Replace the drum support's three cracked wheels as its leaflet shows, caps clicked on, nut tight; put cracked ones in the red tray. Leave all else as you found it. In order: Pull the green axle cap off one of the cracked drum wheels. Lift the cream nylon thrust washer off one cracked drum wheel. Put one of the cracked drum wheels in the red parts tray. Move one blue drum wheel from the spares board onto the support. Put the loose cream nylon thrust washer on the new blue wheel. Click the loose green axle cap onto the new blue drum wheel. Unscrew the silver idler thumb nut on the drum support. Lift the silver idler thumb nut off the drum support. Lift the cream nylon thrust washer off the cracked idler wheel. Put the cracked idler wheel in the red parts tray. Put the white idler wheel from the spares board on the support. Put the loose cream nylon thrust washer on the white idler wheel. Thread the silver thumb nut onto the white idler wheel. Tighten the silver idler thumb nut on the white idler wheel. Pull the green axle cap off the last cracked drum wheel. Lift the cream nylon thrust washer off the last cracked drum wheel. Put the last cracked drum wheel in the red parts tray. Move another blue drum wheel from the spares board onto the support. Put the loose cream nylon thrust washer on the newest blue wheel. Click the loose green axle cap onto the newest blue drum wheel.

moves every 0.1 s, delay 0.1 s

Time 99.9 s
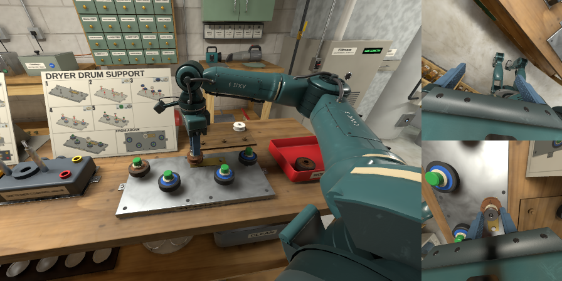C535 R489576358499600500472499596032e562530346 L404521248500600500580500560110e401487176 E463534

hold
hold
hold
R499500501500488500500
R499500501500467500500
R499500500500453500500
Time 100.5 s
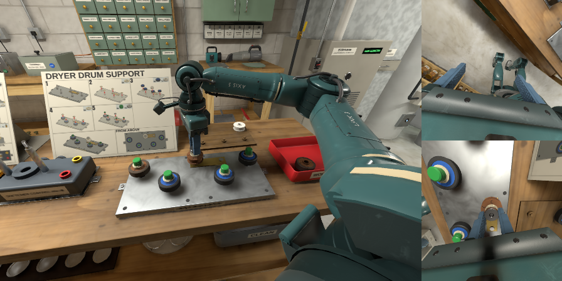C535 R489576358499600500458500591028e562531346 L404521248500600500580500560110e401487177 E463534

R499500500500448501500
R499500500500447501500
R500500500500448501500
R500500499500448501500
R500500499500448501500e500499500
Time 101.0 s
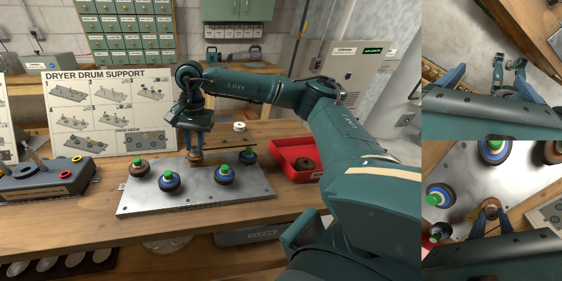C535 R489576358500600500401500516028e562533346 L405521248500600500580500560110e401487176 E463534

R500500499500448501500
R500500499499448501500
R501500499499449501500
R501500499499449501500
R501500499499448501500
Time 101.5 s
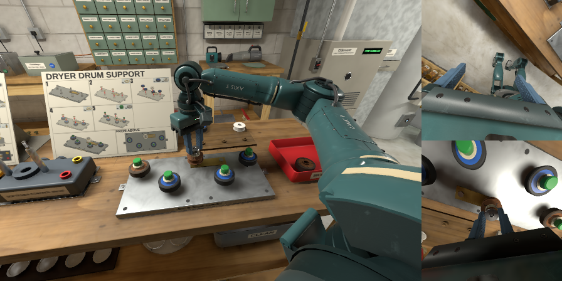C535 R488576358500600500432500427028e561533346 L405522248500600500580500560110e401487176 E463534

R502500500499448501500e500500500
R502500500499448500500
R502500500499448500500
R502500500499448500500
R502500501499449500500
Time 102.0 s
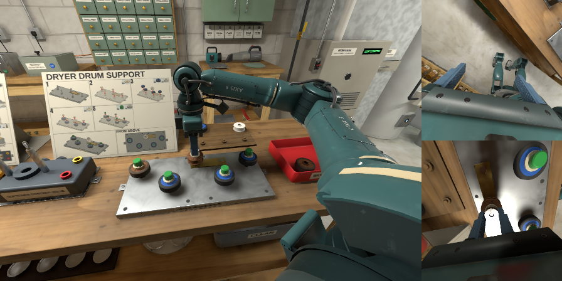C535 R488576358501600500524500403028e561535347 L404522248500600500580500560110e401487176 E463534

R502500501499449500500e500500500
R502500501499448500500
R502500502499448500500
R502500502500448500500
R501500502500449500500
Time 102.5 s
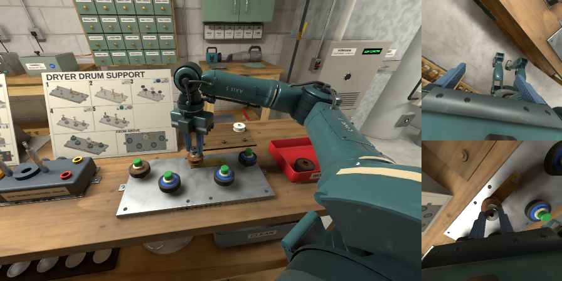C535 R488576357500600500594500467028e561536347 L404522248500600500580500560110e401487176 E463534

R501500502500449500500e499499500
R501500502500448500500
R500500502500448500500
R500500502500449501500
R500500502500448501500
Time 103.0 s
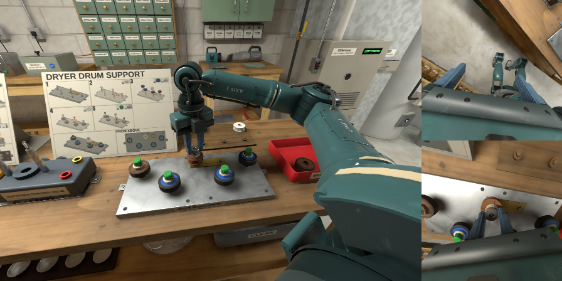C535 R489576357501600500580499560028e561536347 L404522248500600500580500560110e401487176 E463534

R500500502500460501500e502497499
R499500502500481501500
hold
hold
hold
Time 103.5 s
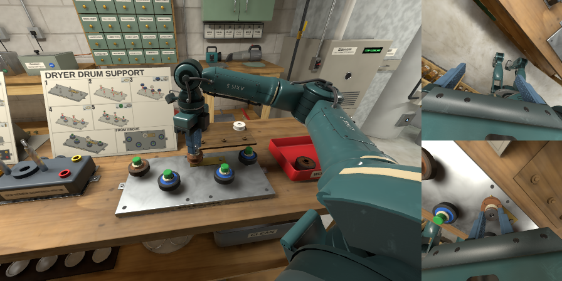C535 R489575358500600501544499590028e561535347 L405520248500600500580500560110e401487177 E463534

R500500500500500500500
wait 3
R500500500500500500510
R500500500500500500509
hold
hold
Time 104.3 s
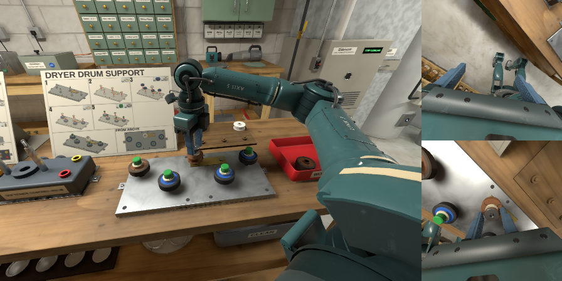C535 R489575357501600501543499590037e561535346 L405520248500600500580500560110e401487177 E463534

R500500501500509500500
R499500501500528500500
R499501501500542500500
R500501501500547500500
R500500500500547500500
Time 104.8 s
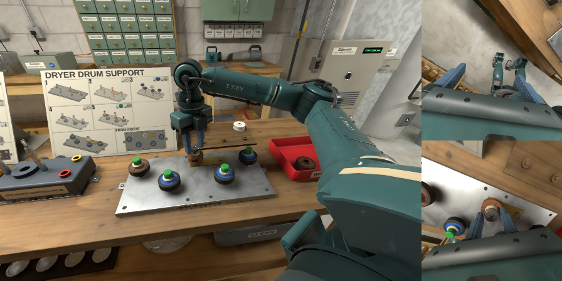C535 R489575358501600501579499561037e561535346 L404520248500600500580500560110e401487177 E463534

R500500500500548500500
R500500500500548500500e502496499
R500500500500548500500
R500499500500540500500
R500499500500522500500
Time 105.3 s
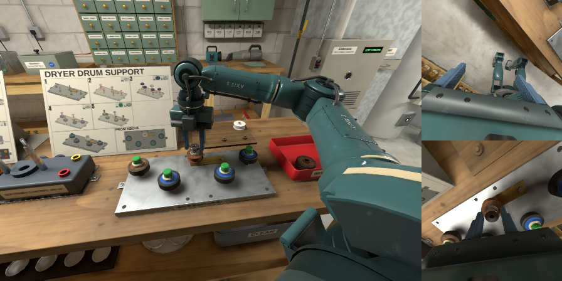C535 R489574358500600500597500476037e561533346 L405520248500600500580500560110e401487177 E463534

R500500500
hold
hold
R500500500500500500463
hold
hold
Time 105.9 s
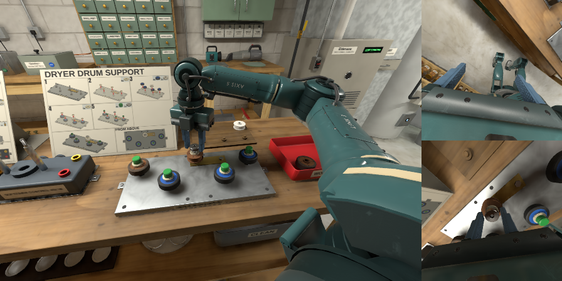C535 R489574358500600500594500465033e561533346 L405520248500600500580500560110e401487177 E463534

hold
hold
hold
R500500500500491500500
R500500500500471500500
R500499499500454500500
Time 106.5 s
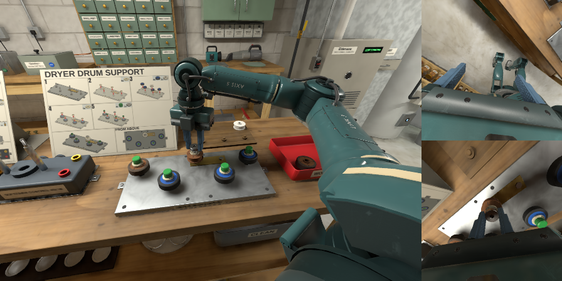C535 R489574358500600500597500476028e561533346 L405520248500600500580500560110e401487177 E463534

R500499499500449500500
R500499500500448500500e500498500
R501499500500447500500
R501499500500456500500
R501500500500477500500
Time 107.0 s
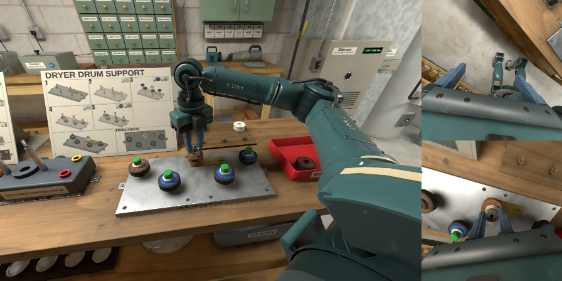C535 R489574358500600501575500566028e561534346 L404520248500600500580500560110e401487177 E463534

R501500500500493499500
hold
hold
R501491498
R502483496499502500500
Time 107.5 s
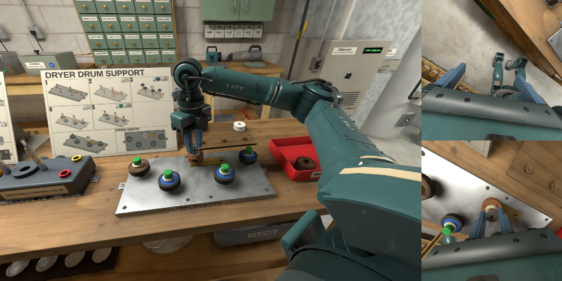C535 R489574358500600501566499575028e561534346 L404520248500600500580500560110e401487176 E463534

R502485492499510500500
R502492489500519500500
R502498486500523500500
R503499484500524500500
R503501484500524500500
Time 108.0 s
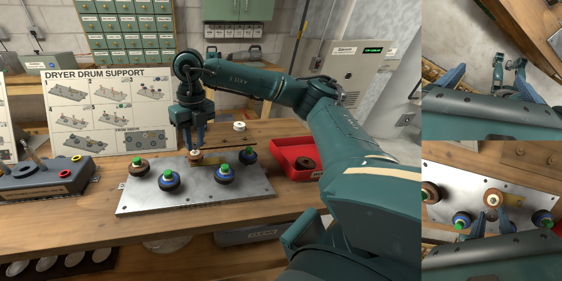C535 R490569352500600501584500554028e561532346 L404520248500600500580500560110e401487177 E463534

R502503485499524500500
R502508487499523500500
R502513489500520500500e504502499
R502523491500511500500e504505499
R501530494e506508499
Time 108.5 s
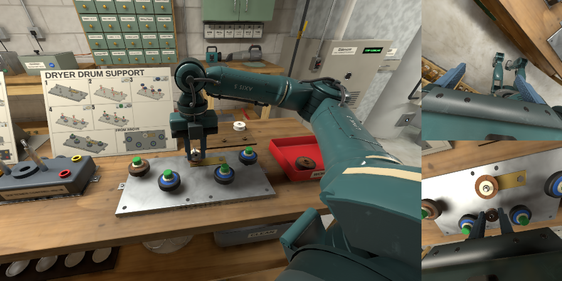C535 R491574345500600500599500516028e564533346 L404520248500600500580500560110e401487177 E463534

R500530497
R500524499500500500500
R500517500
R500512500
R500506500
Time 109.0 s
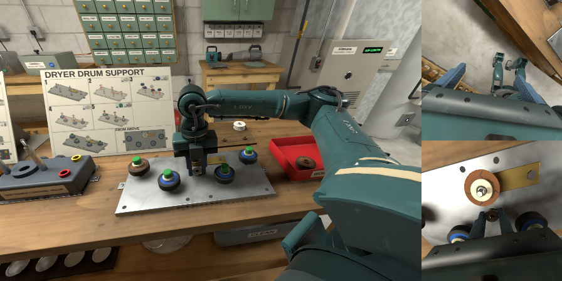C535 R491587344500600500599500515028e565537345 L405520248500600500580500560110e401487177 E463534

hold
hold
R500500500500500500516
hold
hold
hold
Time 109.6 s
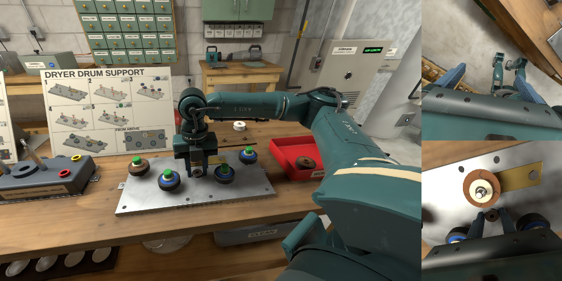C535 R491588344500600500599500515038e565538345 L405520248500600500580500560110e401487177 E463534

hold
hold
R500495500
R500487500
R500477501
R500470502
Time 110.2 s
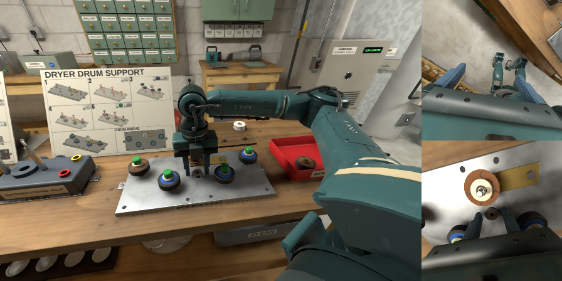C535 R491585344500600500599500515044e565537345 L405520248500600500580500560110e401487177 E463534

R498470509
R497474519
R496483527
R495495531
R496506525
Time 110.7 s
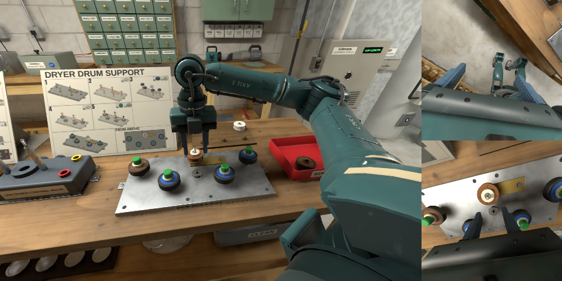C535 R490571351500600500599500515044e562532346 L405520248500600500580500560110e401487177 E463534

R498515511
R500518502
R500514500
R500508500
hold
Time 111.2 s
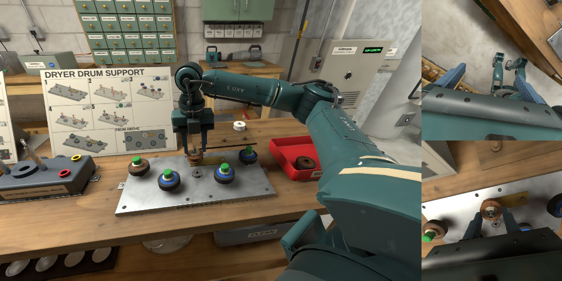C535 R489577358500600500599500515044e561535346 L405520248500600500580500560110e401487177 E463534

R500501500
hold
hold
R500500500500501500460
R500500500500500500460
R500500500500500500460
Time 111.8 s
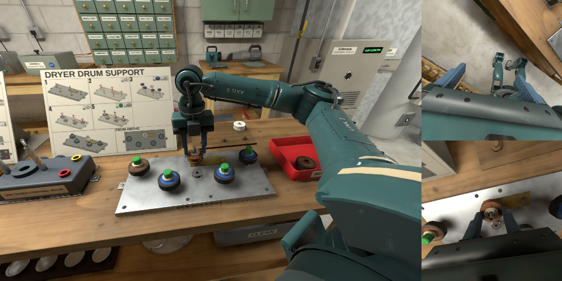C535 R489578358500600500599500514041e561535346 L405520248500600500580500560110e401487177 E463534

hold
hold
hold
R500495500
R500487500
R501479498e500488499
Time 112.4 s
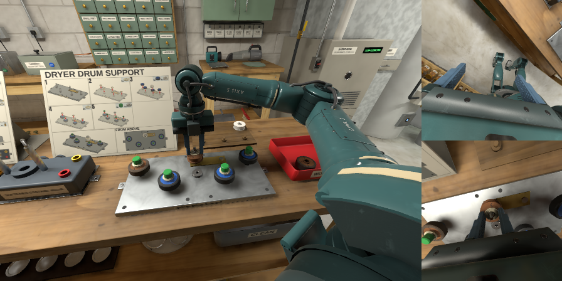C535 R489577358500600500599500514029e561535346 L405520248500600500580500560110e401487177 E463534

R501475494
R502478484
R504488470
R507495460
R508499455
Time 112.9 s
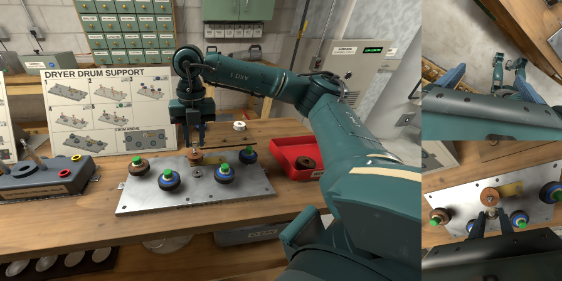C535 R490567350500600500599500514029e562530346 L404520248500600500580500560110e401487177 E463534

R507501455
R506504457
R505512467
R503523483
R501531494e503509500
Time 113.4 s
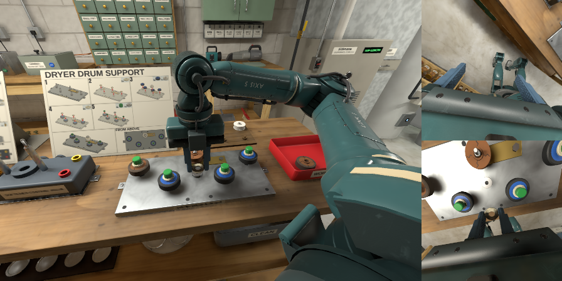C535 R493569328500600501599500514029e564530345 L405520248500600500580500560110e401487177 E463534

R500532498
R500528499
R500524500
R500518500
R500512500
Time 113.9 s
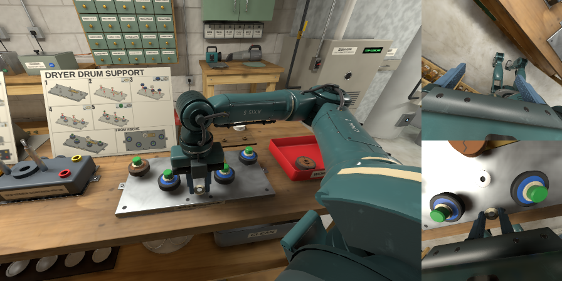C535 R493585326500600500599500514029e565536345 L404520248500600500580500560110e401487177 E463534

R500507500
R500503500
hold
hold
R500500500500500500534
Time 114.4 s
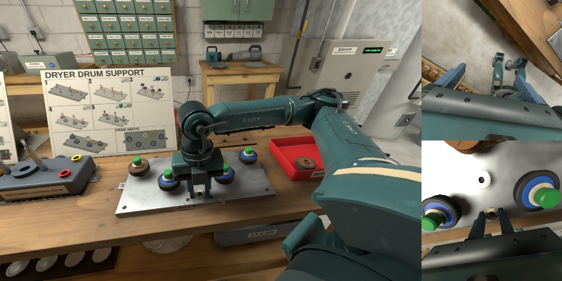C535 R493589326500600500599500514029e565538345 L404520248500600500580500560110e401487177 E463534

hold
hold
hold
hold
hold
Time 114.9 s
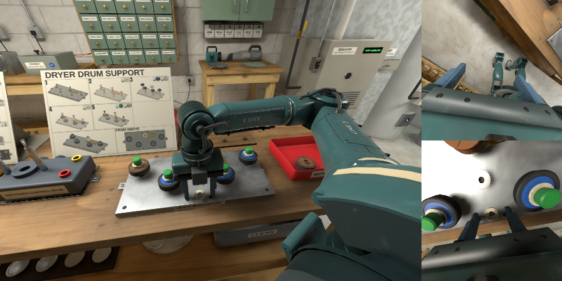C535 R493589326500600500599500514061e565538345 L404520248500600500580500560110e401487177 E463534

R500498500
R500491500
R500483501
R500475502
R499471504
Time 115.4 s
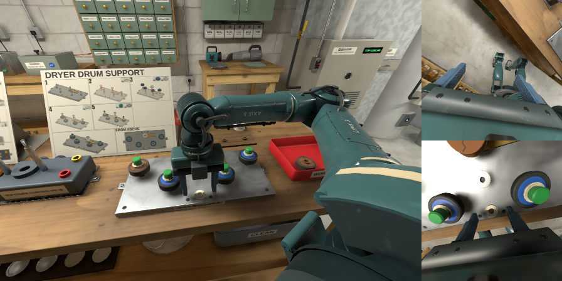C535 R493583326500600500599500514063e565537345 L404520248500600500580500560110e401487177 E463534

R498472513
R496477523
R494485534
R493492541e499495500
R493498544e496497501
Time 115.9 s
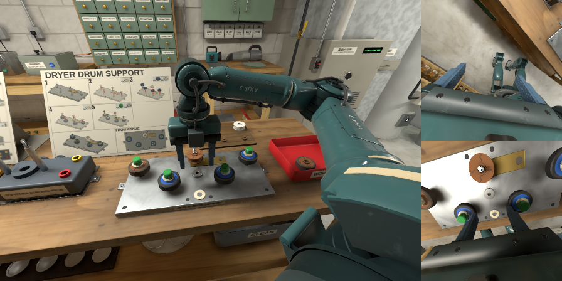C535 R491571338500600500599500514063e564532345 L404520248500600500580500560110e401487177 E463534

R493500543
R495504536
R497509527
R498515514
R499521504
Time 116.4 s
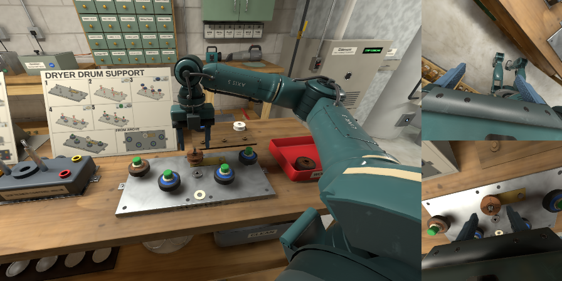C535 R489573357500600500599500514063e561533346 L404521248500600500580500560110e401487176 E463534

R500522500
R500520500
R500515500
R500510500
hold
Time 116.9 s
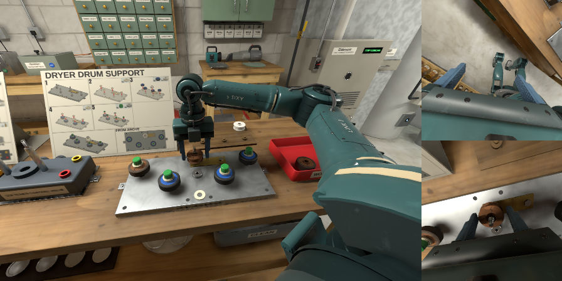C535 R489584358500600500599500514063e562537346 L404521248500600500580500560110e401487176 E463534

hold
hold
R500500500500500500460
R500500500500500500460
R500500500500500500460
R500500500500500500460
